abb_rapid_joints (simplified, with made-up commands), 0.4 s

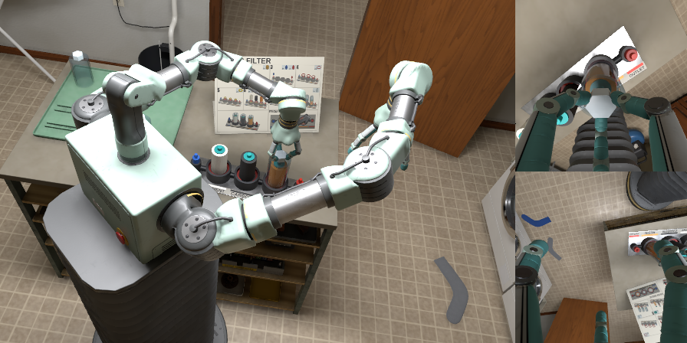R joints 117 31 -107 60 -111 123 74, 599 -286 435, 0 0 -100, 0 100 0, 142, tips 0 -82 147, 71 41 147, -71 41 147. L joints 91 8 -102 77 -115 95 -22, 542 -7 191, 0 0 -100, 47 -88 0, 29, tips 0 22 146, 19 -12 146, -20 -11 146. Torso joints 493. Base. Camera -267 -609 1321, 48 41 -78, 73 -68 9
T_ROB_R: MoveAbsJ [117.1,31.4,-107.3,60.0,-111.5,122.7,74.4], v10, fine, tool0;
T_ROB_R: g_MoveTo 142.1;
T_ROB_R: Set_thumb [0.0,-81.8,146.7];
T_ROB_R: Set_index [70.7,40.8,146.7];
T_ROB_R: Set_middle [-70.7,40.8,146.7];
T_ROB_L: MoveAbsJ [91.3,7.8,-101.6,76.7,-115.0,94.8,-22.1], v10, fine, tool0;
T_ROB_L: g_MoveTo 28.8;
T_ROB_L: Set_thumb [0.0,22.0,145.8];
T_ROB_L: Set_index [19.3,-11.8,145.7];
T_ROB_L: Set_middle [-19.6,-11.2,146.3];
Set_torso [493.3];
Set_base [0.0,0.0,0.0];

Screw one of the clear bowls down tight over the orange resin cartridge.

T_ROB_R: MoveAbsJ [117.1,31.4,-107.3,59.9,-111.5,122.6,74.4], v10, fine, tool0;
T_ROB_L: MoveAbsJ [94.1,6.9,-106.6,76.2,-108.8,89.8,-82.4], v50, fine, tool0;
T_ROB_L: g_MoveTo 14.4;
T_ROB_L: Set_thumb [-1.0,-6.0,129.7];
T_ROB_L: Set_index [-14.6,8.8,120.2];
T_ROB_L: Set_middle [16.4,10.6,118.5];
Set_base [0.1,0.0,0.0];
